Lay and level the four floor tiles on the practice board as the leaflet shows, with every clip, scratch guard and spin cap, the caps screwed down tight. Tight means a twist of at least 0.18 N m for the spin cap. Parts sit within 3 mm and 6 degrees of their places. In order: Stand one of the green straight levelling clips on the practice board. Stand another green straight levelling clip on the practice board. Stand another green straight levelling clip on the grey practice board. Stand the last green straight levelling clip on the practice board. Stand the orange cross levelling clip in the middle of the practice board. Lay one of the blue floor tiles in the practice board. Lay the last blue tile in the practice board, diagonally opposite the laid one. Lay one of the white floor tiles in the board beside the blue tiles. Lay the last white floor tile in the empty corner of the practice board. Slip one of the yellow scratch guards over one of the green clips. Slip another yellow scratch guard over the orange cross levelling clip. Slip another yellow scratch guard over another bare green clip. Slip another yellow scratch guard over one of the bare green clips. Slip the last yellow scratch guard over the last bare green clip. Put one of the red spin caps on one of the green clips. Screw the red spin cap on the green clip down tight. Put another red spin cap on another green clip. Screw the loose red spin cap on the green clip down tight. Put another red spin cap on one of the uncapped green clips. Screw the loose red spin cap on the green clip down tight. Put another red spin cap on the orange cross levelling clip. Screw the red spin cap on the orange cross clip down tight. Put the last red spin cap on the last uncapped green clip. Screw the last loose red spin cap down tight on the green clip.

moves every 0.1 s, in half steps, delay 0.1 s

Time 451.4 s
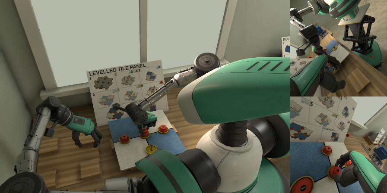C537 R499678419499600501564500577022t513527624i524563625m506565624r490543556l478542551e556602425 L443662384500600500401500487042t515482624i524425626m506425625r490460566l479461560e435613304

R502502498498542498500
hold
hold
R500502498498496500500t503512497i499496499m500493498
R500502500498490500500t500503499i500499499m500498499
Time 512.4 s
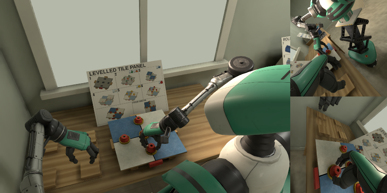C537 R507679395502600501402502520037t515521624i524572625m507573625r490541565l478539558e601605434 L443661365500600500401500486042t515482624i524425626m506425625r490460566l479461560e451614290

R500498502498422502500l501500501
R500498502498428502500
R498498500498428502500e503542507
R498498500498428500500e500580510
R502500500498420500500
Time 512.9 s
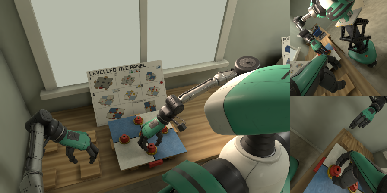C537 R507678395501600501412501452037t515521624i524572625m507573625r490541566l479539559e604613435 L443661365500600500401500486042t515482624i524425626m506425625r490460566l479461560e451614290

R504502501498408498500
R500498500498396500500
R500500498498390500500
R500500498500390500500
R500498498500390498500e404502458
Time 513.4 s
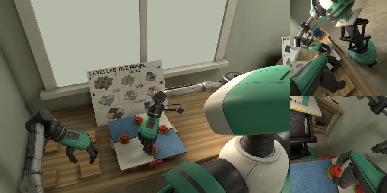C537 R507678395500600500481500402037t515521624i524572625m507573625r490541566l479539559e588626431 L443661365500600500401500486042t515482624i524425626m506425625r490460566l479461560e451615290

R500498500500390498500e402482452
R500498500502388498500
R502500500502388498500e419482447
R500498502502390498500
R500498502504410499500
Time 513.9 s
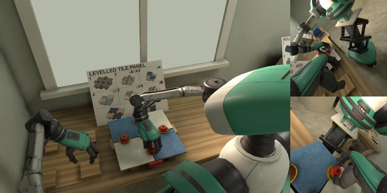C537 R508678395499600499572500431037t515521624i524572625m507573625r490541566l479539559e567622419 L443661365500600500401500486042t515482624i524425626m506425625r490460566l479461560e451615290

R500498502504452499500
hold
R502500502502498500500
R500500500
hold
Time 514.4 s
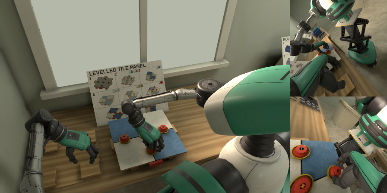C537 R508678396499600500590501457037t515521624i524572625m507573625r490541566l479539559e564622416 L443661365500600500401500486042t515482624i524425626m506425625r490460566l479461560e451615290

Rt500504500i500496500m500495500
R500500498500504500500
R500500498500506500500t500504500i500496500
R500500498500506500500t500503500i500496500m500495500
R500500500500506500500t500498500i500496500
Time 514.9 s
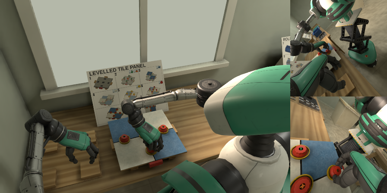C537 R507678395499600500589501454029t515524624i524568625m507568625r490541566l479539559e564622416 L443661365500600500401500486042t515482624i524425626m506425625r490460566l479461560e451615290

R500500500500508500500i500496500m499500500
R500500500500528500500i500495500e510496510
R500500500502568500500i500495500
R500500500502598500500t501503500i500499500m500499500
R500502500500610502500t501508499i499498499m500496499r500500498l500500499e575512552
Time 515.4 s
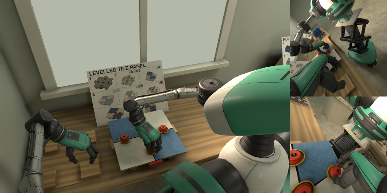C537 R507679395500600501568501427028t515522624i524562626m506567625r490541566l479539559e570623421 L443661365500600500401500486042t515482624i524425626m506425625r490460566l479461560e451615290

R500500500498612502500r500500497l500500498
R498500500498612502500t501507499i499496499m500495499l500500497e594500549
R498502500500612502500t501508499m500494499r500500497
R498500502500612502500t501509498i499495498m500494498r500500497l500500498e595482535
R500500502500610502500t501510498m500493497l500501498
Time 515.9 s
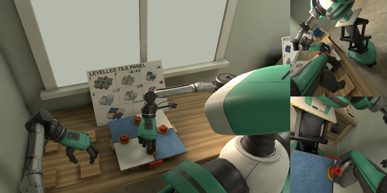C537 R507679395501600501475502403025t515525624i524562625m506566626r490541563l479539556e593622433 L443661365500600500401500486042t515482624i524425626m506425625r490460566l479461560e451614290

R500500502500602502500t501511497i499494498r500501497l500501498e570458518
R500500502500594502500e546434507
R500500502502586502500t501513497i499493498m500491497r500501498l500501498
R500500502502580502500
R502502500502576500500t501515496i498492497m500490496r500501498l500501498e505476497
